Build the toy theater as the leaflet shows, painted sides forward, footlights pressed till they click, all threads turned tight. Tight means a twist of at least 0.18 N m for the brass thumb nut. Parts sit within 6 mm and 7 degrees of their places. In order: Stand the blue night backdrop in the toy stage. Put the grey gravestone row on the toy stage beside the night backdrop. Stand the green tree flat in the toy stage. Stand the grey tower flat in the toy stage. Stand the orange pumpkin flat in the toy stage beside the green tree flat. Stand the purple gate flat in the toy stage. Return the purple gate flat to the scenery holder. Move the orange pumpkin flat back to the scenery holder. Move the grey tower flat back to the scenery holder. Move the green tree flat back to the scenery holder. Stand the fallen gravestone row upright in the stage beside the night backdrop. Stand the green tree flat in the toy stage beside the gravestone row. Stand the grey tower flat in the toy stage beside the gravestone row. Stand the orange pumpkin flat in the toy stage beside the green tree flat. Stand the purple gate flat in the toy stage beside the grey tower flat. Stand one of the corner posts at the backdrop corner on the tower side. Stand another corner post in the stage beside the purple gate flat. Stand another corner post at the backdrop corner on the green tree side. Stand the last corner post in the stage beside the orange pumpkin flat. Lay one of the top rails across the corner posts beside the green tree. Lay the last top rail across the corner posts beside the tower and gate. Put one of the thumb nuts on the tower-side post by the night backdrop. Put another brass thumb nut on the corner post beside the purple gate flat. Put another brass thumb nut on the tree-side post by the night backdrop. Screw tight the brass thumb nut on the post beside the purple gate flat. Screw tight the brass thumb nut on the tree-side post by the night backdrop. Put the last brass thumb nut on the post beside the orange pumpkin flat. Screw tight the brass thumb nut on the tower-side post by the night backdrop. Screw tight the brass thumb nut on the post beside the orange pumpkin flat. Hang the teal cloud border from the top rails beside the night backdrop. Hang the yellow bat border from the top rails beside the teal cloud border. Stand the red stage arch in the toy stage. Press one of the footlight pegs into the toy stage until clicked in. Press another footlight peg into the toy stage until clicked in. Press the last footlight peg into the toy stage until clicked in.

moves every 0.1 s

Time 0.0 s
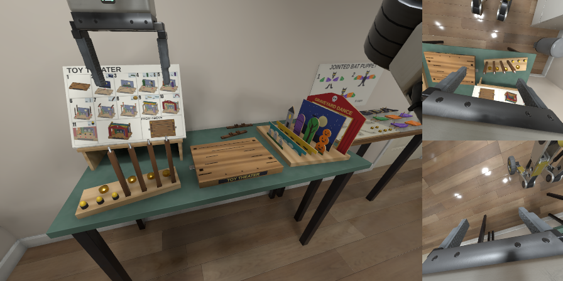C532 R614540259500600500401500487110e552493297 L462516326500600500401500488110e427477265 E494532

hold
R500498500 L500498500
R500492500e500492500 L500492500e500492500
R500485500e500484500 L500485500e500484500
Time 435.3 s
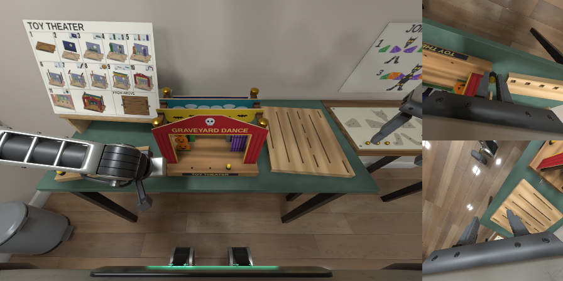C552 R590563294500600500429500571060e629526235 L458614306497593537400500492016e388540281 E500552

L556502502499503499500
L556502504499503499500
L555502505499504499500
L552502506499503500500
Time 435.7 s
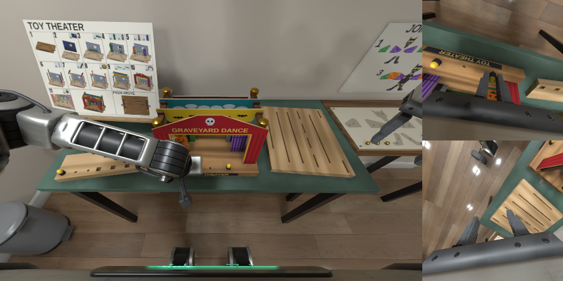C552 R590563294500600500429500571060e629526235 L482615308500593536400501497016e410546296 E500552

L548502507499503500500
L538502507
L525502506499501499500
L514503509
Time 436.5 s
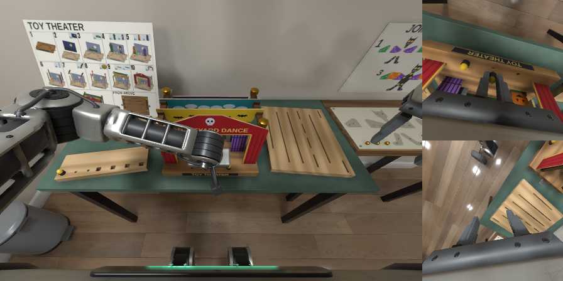C552 R590563294500600500429500571060e629526235 L498617315501594534400501499016e427549302 E500552

L500500501
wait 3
L500501500500500501500
L500504500
L500506500
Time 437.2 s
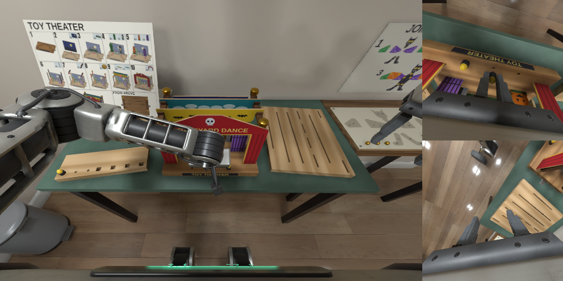C552 R590563294500600500429500571060e629526235 L498618315500594534400500499016e428549302 E500552

L500506500
L500505500
L500506500
L500506500
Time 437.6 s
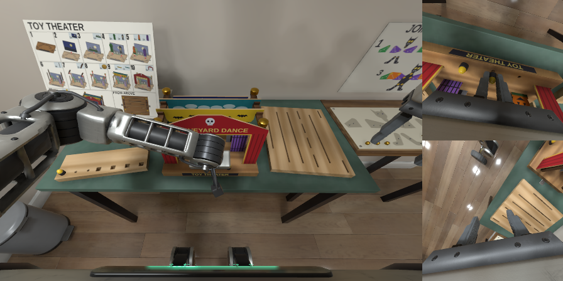C552 R590563294500600500429500571060e629526235 L498620315500594535400500499016e428550302 E500552

L500507499
L500508500
L500510500
L500512500
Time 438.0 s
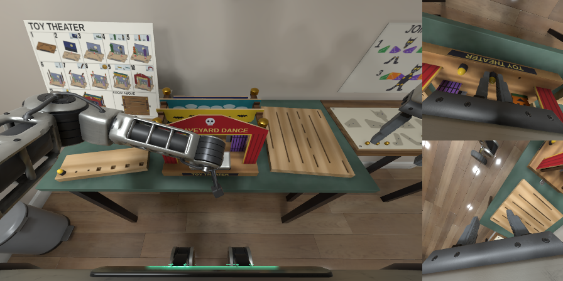C552 R590563294500600500429500571060e629526236 L498621316500594535400500499016e428551302 E500552

L499514500
L499515500
L499515500
L499515501
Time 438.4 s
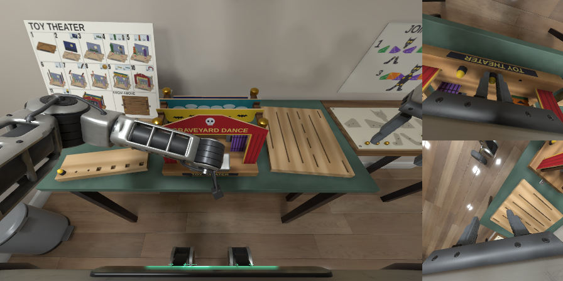C552 R590563294500600500429500571060e629526236 L498622315500593536400500499016e429552302 E500552

L499518501
L500501501499500500500
hold
L500499501499500500500
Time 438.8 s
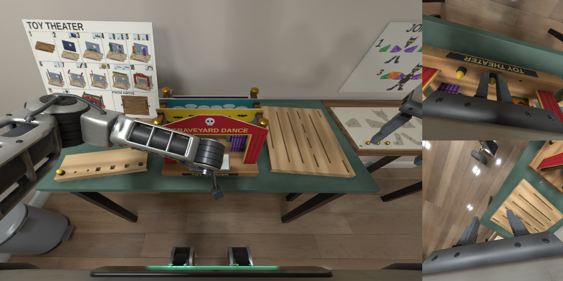C552 R590563293500600499429500571060e629526235 L498623315500594535400500499016e428552301 E500552

hold
hold
hold
L499499501499500500500
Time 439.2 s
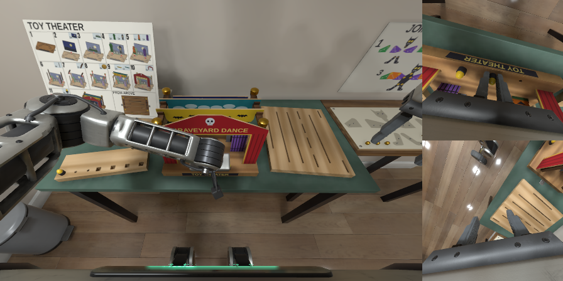C552 R590563294500600500429500571060e629526235 L498623315500594535400500500016e428552302 E500552

hold
L499498500
hold
hold
L499499500501500501512
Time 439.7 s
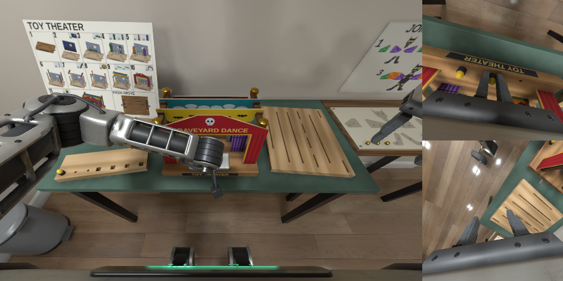C552 R590563294500600500429500571060e629526235 L498623315500594534400501500016e428552301 E500552

hold
L500491497
L499483494
L493480492
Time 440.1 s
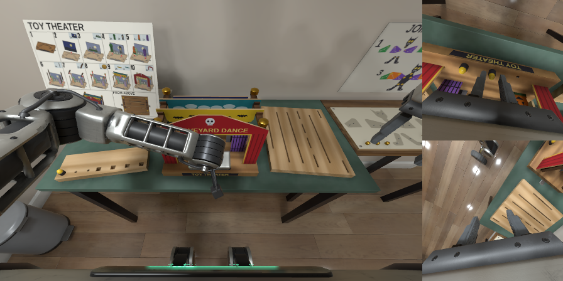C552 R590563294500600500429500571060e629526235 L497618314500594535400500500028e428550302 E500552

L484484491
L471491490501499500500
L461498490
L461500491501499500500
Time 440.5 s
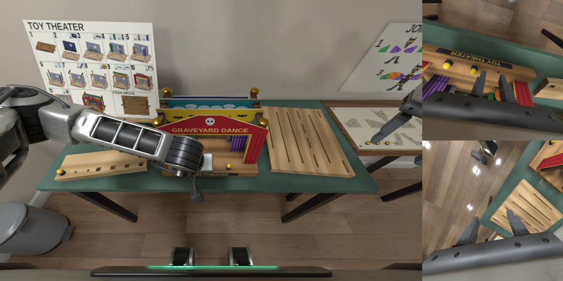C552 R590563294500600500429500571060e629526235 L484614309500593536400500499028e417546300 E500552

L465500493501499501500
L463499495501498501500
L457498496
L451497496500498500500
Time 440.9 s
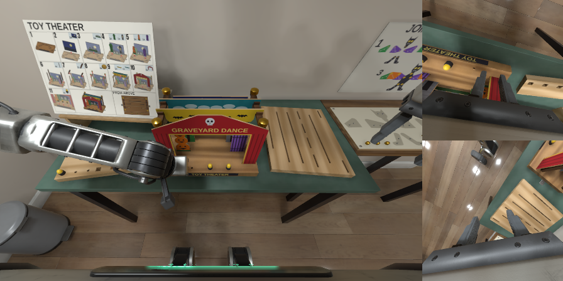C552 R590563294500600500429500571060e629526235 L467614307498593537400499497028e401543292 E500552

L446497497500498500500
L445497498501498500500
L445497499500498500500
L445497500500498501500
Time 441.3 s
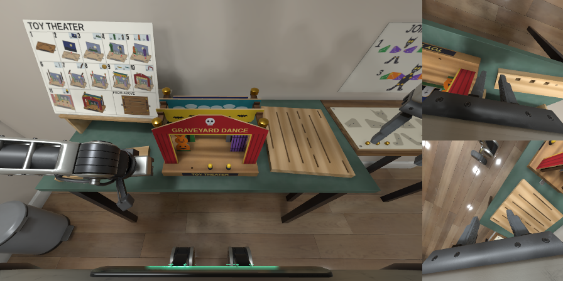C552 R590563294500600500429500571060e629526235 L443612306498593537400500494028e381537272 E500552

L444498502500497501500
L444498502500497500500
L444498502499497500500
L444498503
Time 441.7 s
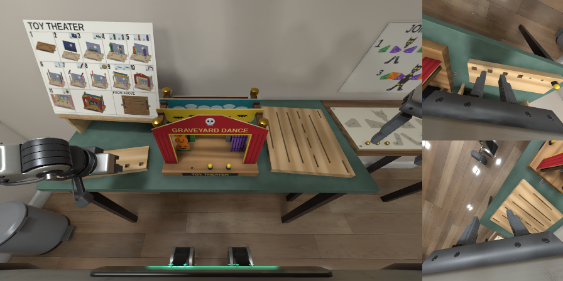C552 R590563294500600500429500571060e629526235 L419611307496593536401500490028e371532248 E500552

L444498504500498500500
L445498503500497500500
L445498503499497501500
L445500503499498501500
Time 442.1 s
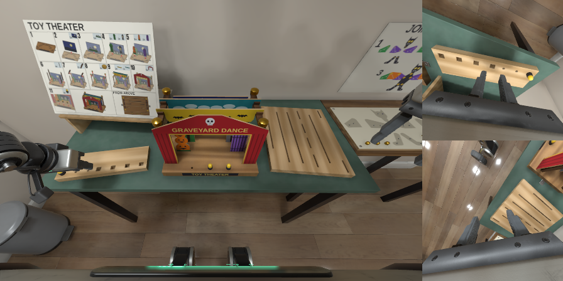C552 R590563294500600500429500571060e629526235 L395610308495593535401500486028e369529231 E500552

L445501503499498500500
L446501503499498500500e502500488
L450502503500498500500e502501493
L462502503500498501500e501502498
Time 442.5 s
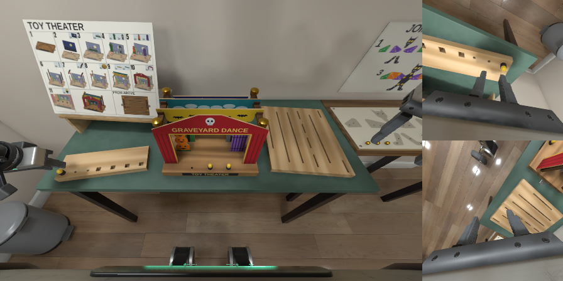C552 R590563294500600500429500571060e629526235 L373611309494594535401500483028e369529225 E500552

L474502502
L486502501
L493501500
hold
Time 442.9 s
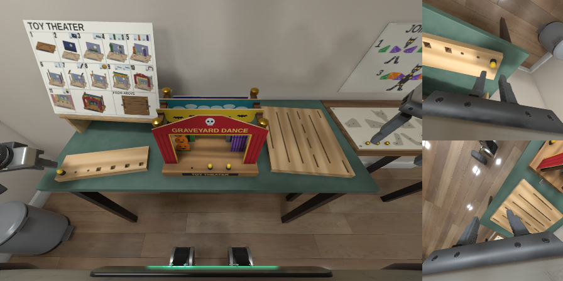C552 R590563294500600500429500571060e629526235 L367612310493594534402499482028e369529226 E500552

hold
hold
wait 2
L500509500
L501517501500500499500
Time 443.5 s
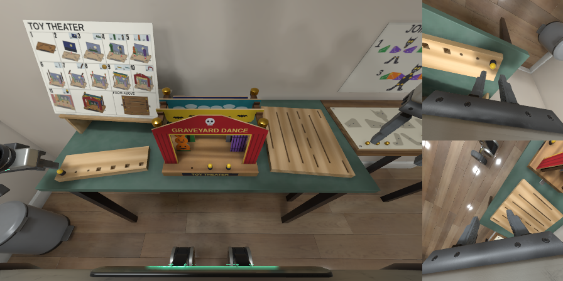C552 R590563294500600500429500571060e629526235 L367614310493594534402499482028e369529227 E500552

L501522501
L501521501500500499500
L501519500
L501514500
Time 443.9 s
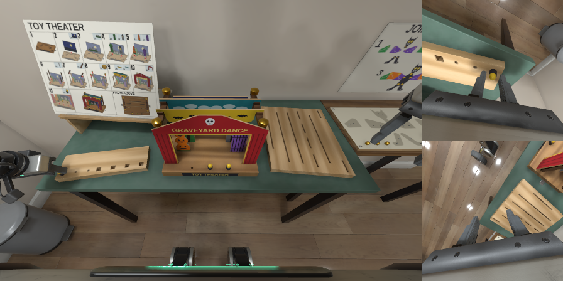C552 R590563294500600500429500571060e629526235 L368623310494594534402501482028e369530232 E500552

L501508500
hold
L500500500
L500500500500500500472
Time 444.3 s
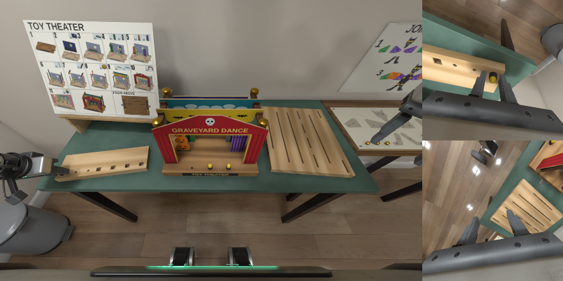C552 R590563294500600500429500571060e629526235 L368624310494594534402500482028e369530233 E500552

hold
hold
hold
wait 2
L500491500
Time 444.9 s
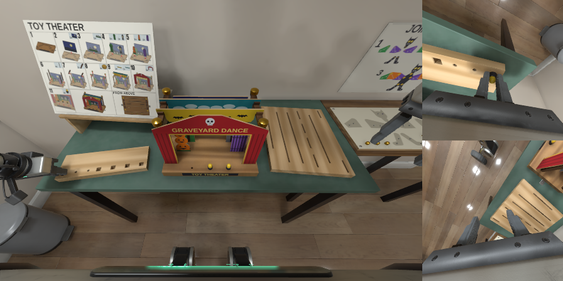C552 R590563294500600500429500571060e629526235 L368624310494594534402500482016e369530233 E500552

L500483500
L501480500
L504483500
L513489499
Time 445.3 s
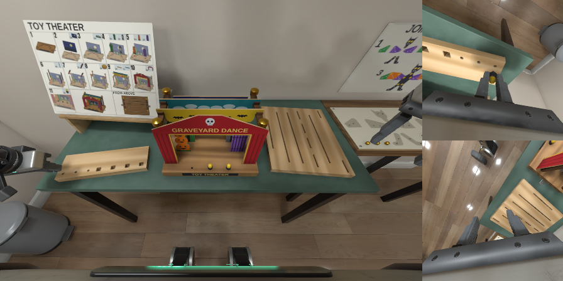C552 R590563294500600500429500571060e629526235 L369616310494594534402501482016e369529229 E500552

L525493499500501500500
L538495498500502500500
L547496498500503500500
L552498498500503500500
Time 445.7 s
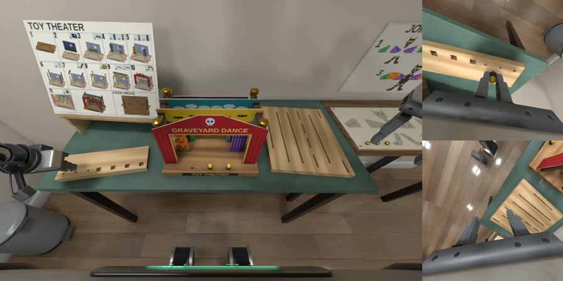C552 R590563294500600500429500571060e629526235 L386614309495594534401500485016e369529229 E500552

L553499498500503499500
L554500498
L554500497501502500500
L553500498501503500500
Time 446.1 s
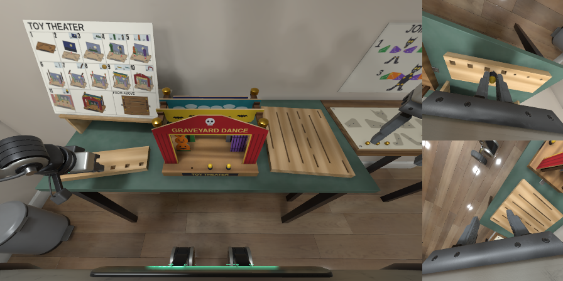C552 R590563294500600500429500571060e629526235 L410614308496593536401500489016e369530238 E500552

L553501498500503499500e506505540
L553501498500503499500e511503547
L553501499500502500500e515507550
L553502498500502500500e521511552
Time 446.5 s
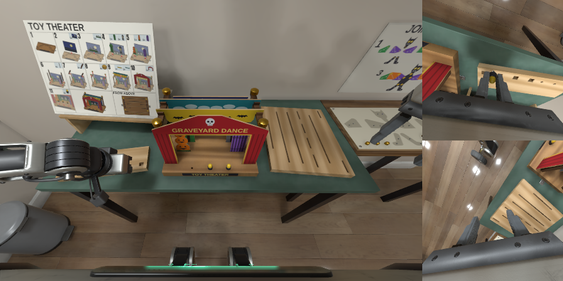C552 R590564294500600500429500571060e629526235 L433615308498593536400500493016e373533257 E500552

L554502499500502500500
L553501500500503500500
L553502501
L553502503499502499500
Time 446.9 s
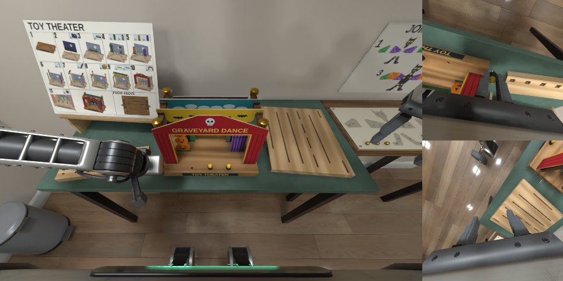C552 R590564294500600500429500571060e629526235 L456615308499593536400500496016e386539279 E500552

L553502504499502499500
L550502505499502500500
L545503505500502500500
L534502505
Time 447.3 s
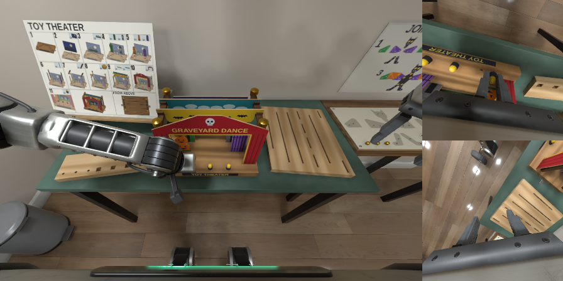C552 R590564294500600500429500571060e629526235 L476616310500594535400500499016e405544294 E500552

L522502505500501499500
L512502509
L506503512
L503502510
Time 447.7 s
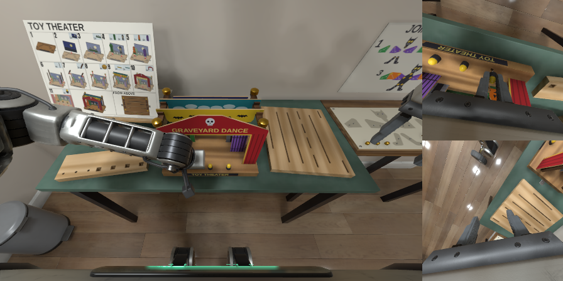C552 R590564294500600500429500571060e629526235 L481617314501594535400501499016e411546297 E500552

L502501506
hold
hold
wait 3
L500501500499500501500
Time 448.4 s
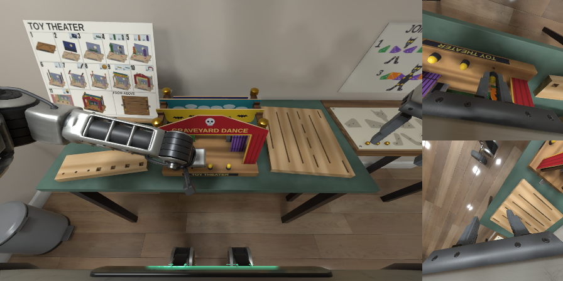C552 R590564294500600500429500571060e629526235 L481618315501594535400501499016e411546297 E500552

L500504500
L501505500
L501506499
L500506499
